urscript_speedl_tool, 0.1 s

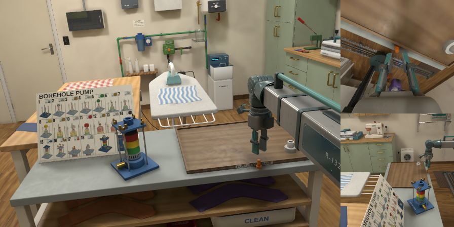R 277 500 933, 0 100 0, 84 0 54, 25. Camera 581, -3 35 94, 100 8 0

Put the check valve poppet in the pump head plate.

speedl(in_tool([-0.004, -0.002, 0.075, 0.00, 0.00, 0.00]), a=5)
rq_move(189)
